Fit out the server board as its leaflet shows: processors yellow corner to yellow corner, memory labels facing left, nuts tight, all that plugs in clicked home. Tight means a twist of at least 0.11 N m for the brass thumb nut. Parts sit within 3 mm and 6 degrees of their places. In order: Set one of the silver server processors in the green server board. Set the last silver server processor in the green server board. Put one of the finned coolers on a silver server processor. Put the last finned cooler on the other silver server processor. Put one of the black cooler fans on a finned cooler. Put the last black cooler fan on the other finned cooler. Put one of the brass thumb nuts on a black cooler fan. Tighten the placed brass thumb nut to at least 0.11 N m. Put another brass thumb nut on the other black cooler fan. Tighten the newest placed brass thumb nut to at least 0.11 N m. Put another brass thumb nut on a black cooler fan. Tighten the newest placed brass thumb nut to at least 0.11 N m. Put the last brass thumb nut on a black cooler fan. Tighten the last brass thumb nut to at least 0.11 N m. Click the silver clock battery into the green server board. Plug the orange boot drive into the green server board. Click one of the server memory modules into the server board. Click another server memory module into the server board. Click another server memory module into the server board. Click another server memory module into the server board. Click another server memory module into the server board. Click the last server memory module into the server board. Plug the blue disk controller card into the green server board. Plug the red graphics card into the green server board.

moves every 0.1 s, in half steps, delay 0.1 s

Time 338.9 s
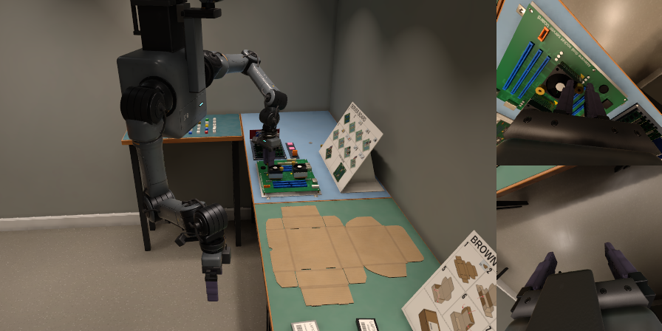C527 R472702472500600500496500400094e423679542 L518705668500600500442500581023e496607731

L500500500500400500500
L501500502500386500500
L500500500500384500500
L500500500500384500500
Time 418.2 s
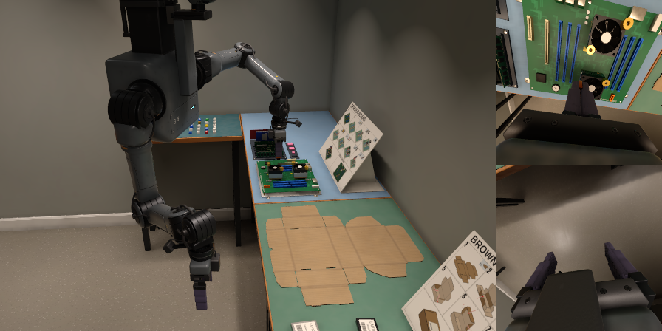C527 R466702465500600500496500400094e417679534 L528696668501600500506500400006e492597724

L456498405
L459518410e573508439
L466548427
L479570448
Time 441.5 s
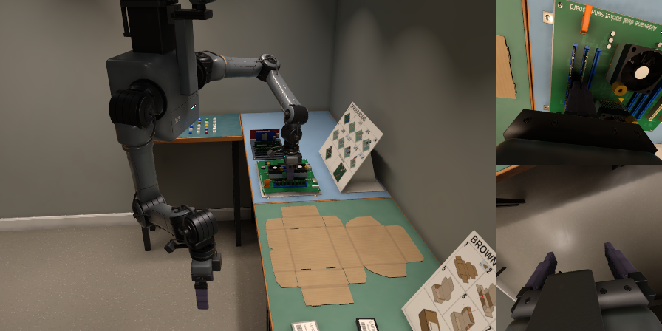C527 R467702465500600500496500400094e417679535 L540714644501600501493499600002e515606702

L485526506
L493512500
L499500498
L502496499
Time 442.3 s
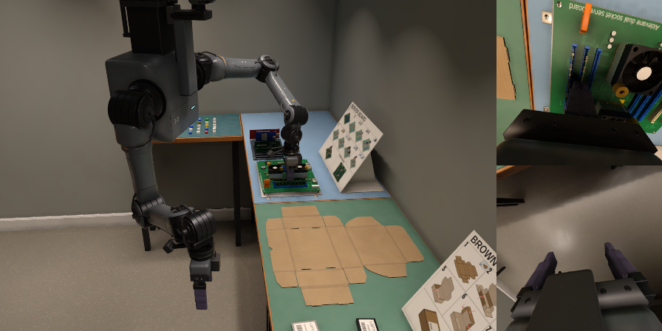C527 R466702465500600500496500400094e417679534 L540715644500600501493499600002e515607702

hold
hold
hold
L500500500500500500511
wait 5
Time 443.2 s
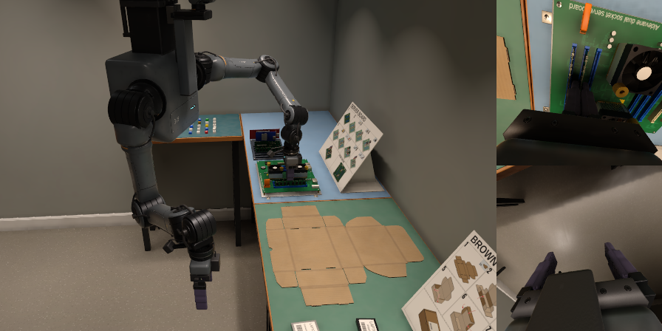C527 R466702465500600500496500400094e417679534 L540715644500600501494499600013e515607702

hold
hold
L500466500
L501432502
L498418517
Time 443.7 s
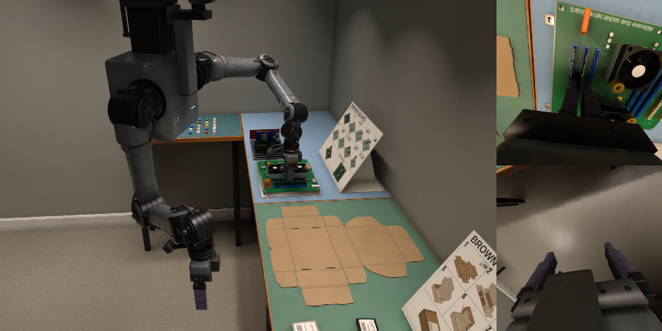C527 R466702465500600500496500400094e417679534 L540710644500600501494499600013e515606702

L493422536
L486454564
L482488585
L479508595
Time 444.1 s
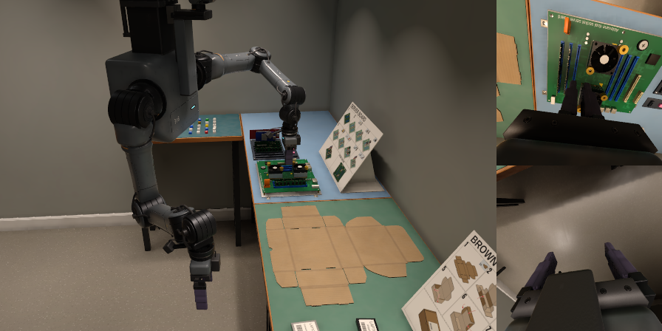C527 R466702465500600500496500400094e417679534 L538697654501600501493499600013e507599712

L479514595
L479516595
L480516597500500500503
L482518596
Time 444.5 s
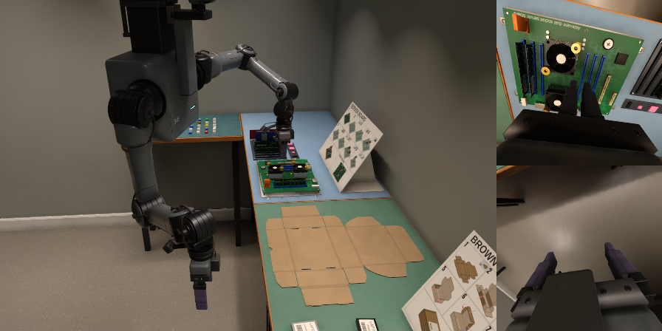C527 R466702465500600500496500400094e417679534 L533700678500600501494499600013e488598726

L481516594
L481516594
L481516594
L479516595
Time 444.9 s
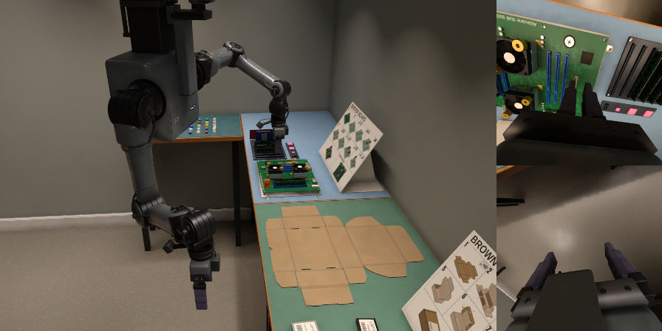C527 R466702465500600500496500400094e417679534 L529703697500600500494500600016e477597731

L479514595e450498513
L481514594e457500509
Re500500500 L483514593e463500508
L482514592500500500503
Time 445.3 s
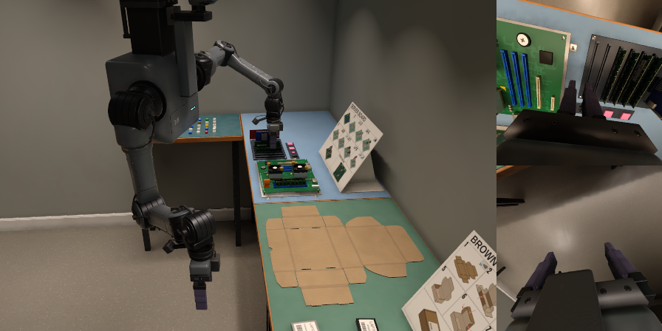C527 R466702465500600500496500400094e417680534 L525706718500600500494500600016e466596734

L482516585
L487522561
L494526534
L498518513500500500503
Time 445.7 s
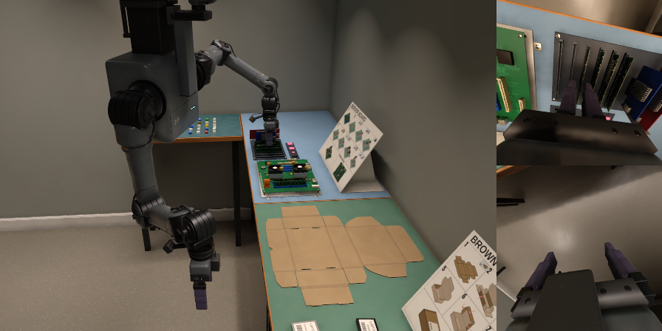C527 R466702465500600500496500400094e417680534 L521711735500600500494500600019e463596734

hold
hold
hold
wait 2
L500514500
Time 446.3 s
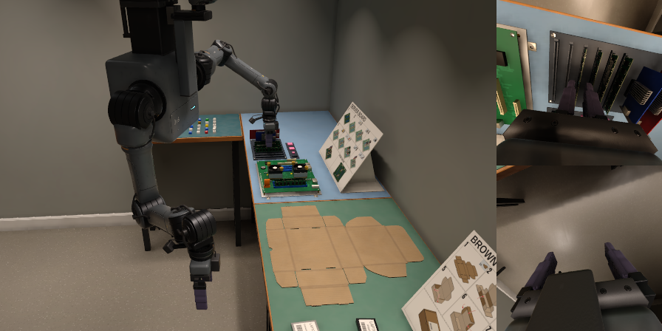C527 R466702465500600500496500400094e417680534 L521712735500600500494500600019e464596734

L499528498
L499532498
L500526500
L500514500
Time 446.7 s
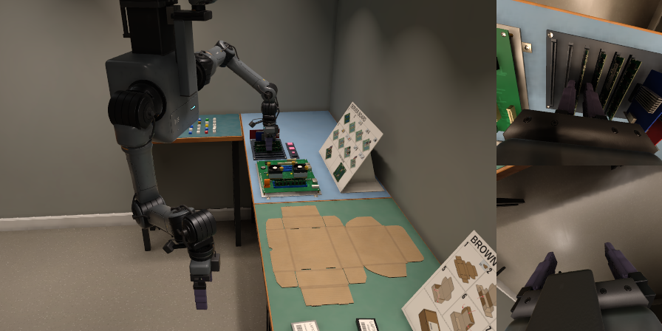C527 R466702465500600500496500400094e417680534 L521718735500600500494500600019e467597734

hold
hold
L500498500499500498481
hold
L500500500
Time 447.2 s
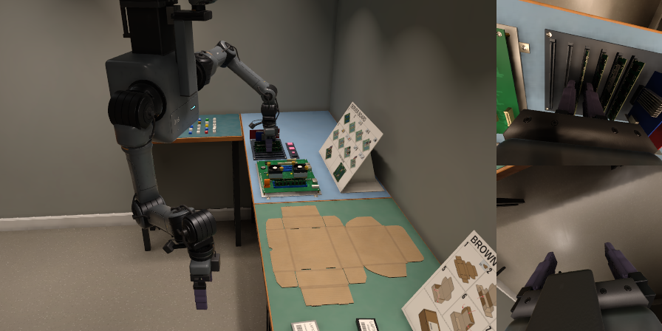C527 R466702465500600500496500400094e417680534 L521719735500600500494500600019e467597733

hold
hold
hold
hold
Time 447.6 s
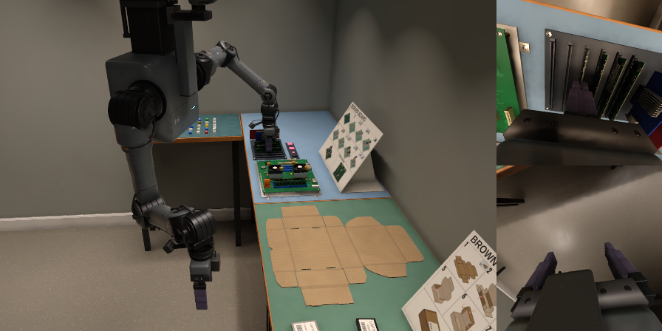C527 R466702465500600500496500400094e417680534 L521719735500600500494500600002e467597733

hold
L500492500
L500482500
L500474500
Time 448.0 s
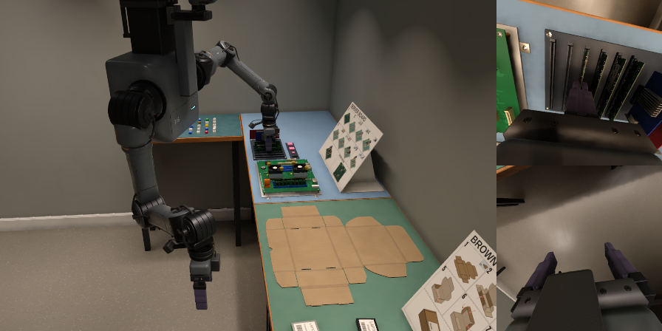C527 R466702465500600500496500400094e417680534 L521718735500600500494500600002e467597733

L501470495
L509470467
L514474436
L518474413
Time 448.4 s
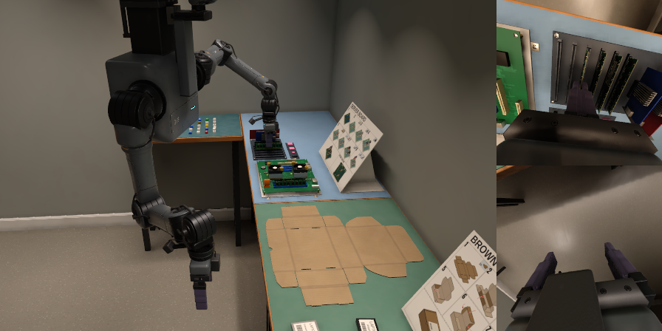C527 R466702465500600500496500400094e417680534 L522712732501600500493500600002e464596734

L521472402
L522470399
L520470400
L520470400
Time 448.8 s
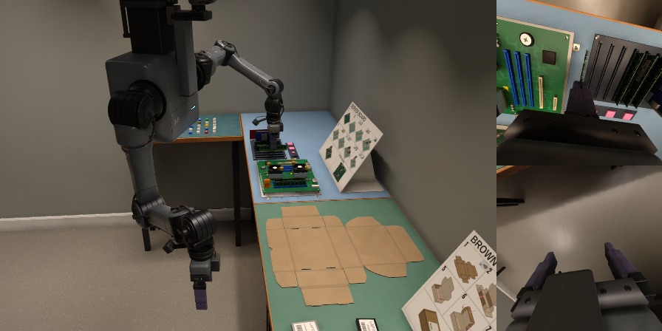C527 R466702465500600500496500400094e417680534 L526706711501600500494500600002e468596733

L522470399
L522470399
L522470399e568502474
L521470402e574498468
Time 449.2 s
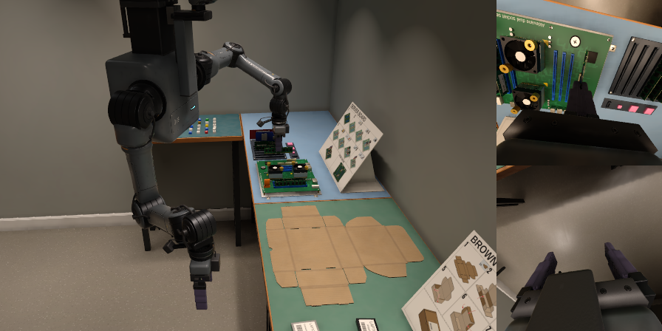C527 R466702465500600500496500400094e417680534 L531699689501600500494500600002e479598730

L521470402e576498460
L520470400e578496454
L520476400
L522502406500500500500
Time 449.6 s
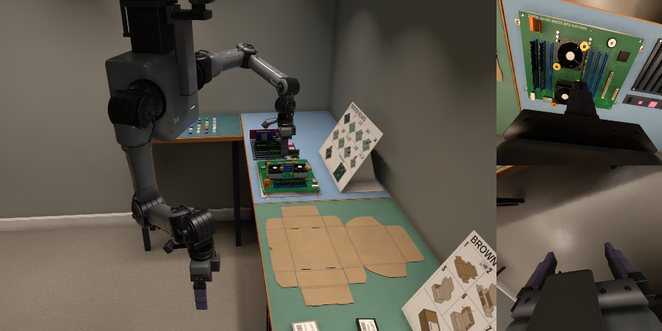C527 R466702465500600500496500400094e417679534 L536692667501600500494500600002e495597721

L518536420
L509570448
L504588479
L501574497
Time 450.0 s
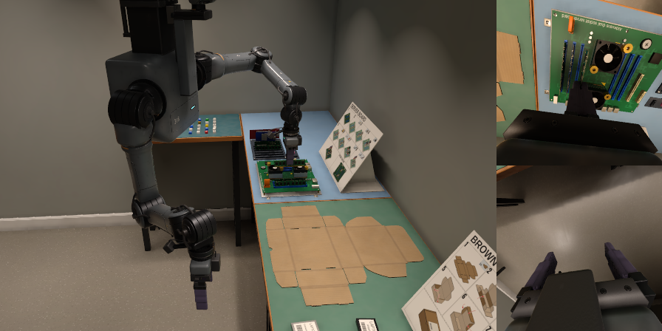C527 R466702465500600499496499400094e417679534 L539702649500600501493499600002e511602708

L499548503
L499526503
L501514502
L501506502
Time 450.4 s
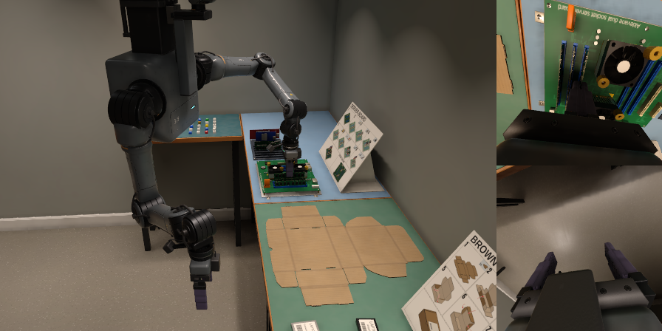C527 R466702465500600500496500400094e417679534 L539711649500600500494500600002e511605707

hold
hold
hold
L499502498
L499506498
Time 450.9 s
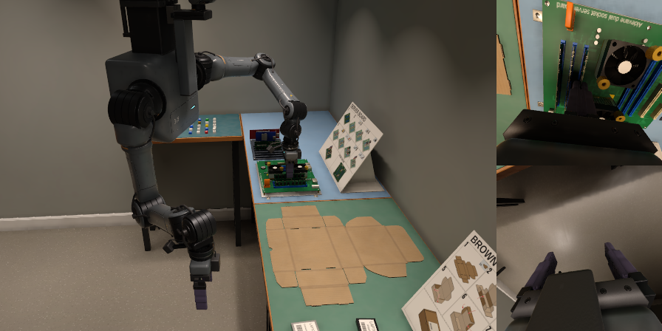C527 R466702465500600500496500400094e417679534 L539712649501600500494500600002e511606707

L497514502e505502493
L493522504e505502493
L489524504e501506497
L486530504501500502500e501512497
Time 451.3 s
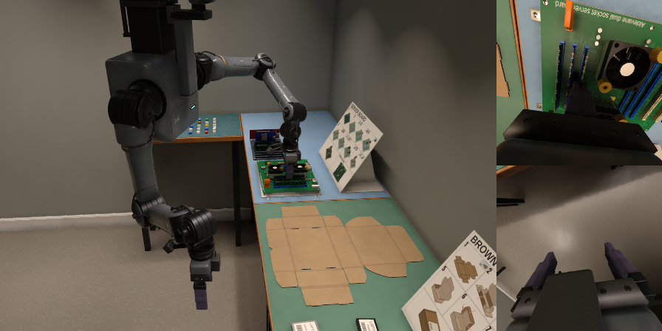C527 R466702465500600500496500400094e417679534 L539714649501600500494500600002e512606706

L486532492
L486532485
L483534507
L480530530
